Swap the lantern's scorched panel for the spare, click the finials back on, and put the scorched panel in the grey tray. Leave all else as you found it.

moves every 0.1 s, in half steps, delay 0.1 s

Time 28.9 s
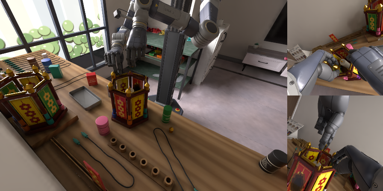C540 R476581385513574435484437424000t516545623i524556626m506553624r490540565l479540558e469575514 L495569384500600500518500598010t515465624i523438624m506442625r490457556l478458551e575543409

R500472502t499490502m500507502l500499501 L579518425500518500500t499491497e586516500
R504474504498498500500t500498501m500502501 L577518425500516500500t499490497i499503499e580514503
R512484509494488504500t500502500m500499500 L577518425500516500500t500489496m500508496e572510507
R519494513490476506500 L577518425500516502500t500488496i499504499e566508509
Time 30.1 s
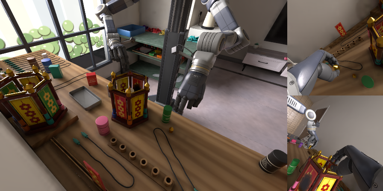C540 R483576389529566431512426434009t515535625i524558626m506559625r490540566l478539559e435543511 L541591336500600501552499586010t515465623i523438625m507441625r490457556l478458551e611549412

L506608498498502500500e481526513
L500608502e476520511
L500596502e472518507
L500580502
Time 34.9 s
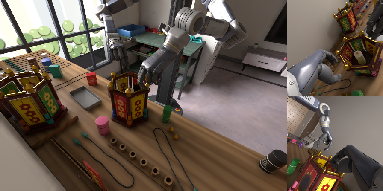C540 R483576389529567431513426434000t515543624i524551626m506553625r490541560l479540554e435543511 L509573355500600500589500546038t515480624i524426626m506427625r490460566l479461559e598539405

L418476555500538500500
L418474555500538500500
L418474553500536502500
L420476553500536502500e424468503
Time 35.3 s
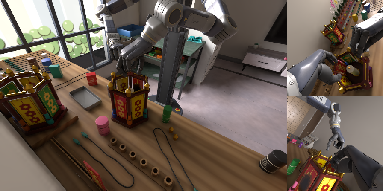C540 R483576389529567431513426434000t515543624i524551626m506553625r490541560l479540554e436543511 L491568367500600500598500519038t515480624i524426626m506427625r490460566l479461559e584535403

L424492551500536500500e424470509
L432518545500532500500e427482517
L449538534500522502500
L475538517498512502500
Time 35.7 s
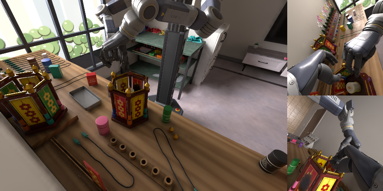C540 R483576389529567431513426434000t515543624i524551626m506553625r490541560l479540554e436543511 L474568377501600501600499493038t515480624i524426626m506427625r490460566l479461559e568529405

L496530506
L504514502
hold
hold
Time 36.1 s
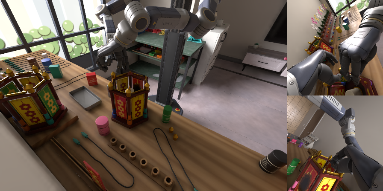C540 R483576389529567431513426434000t515543624i524551626m506553625r490541560l479540554e436543511 L470574380500600500599500487038t515480624i524426626m506427625r490460566l479461559e564531407

hold
hold
hold
L506496504
R504498502
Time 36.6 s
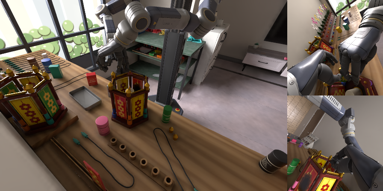C540 R483576389529567431513426434000t515543624i524551626m506553625r490541560l479540554e436543511 L470574380500600500599500487038t515480624i524426626m506427625r490460566l479461559e565531407

hold
hold
hold
R504516500 L504522504t500495500i500506500m500505500
R506532500 L504542504
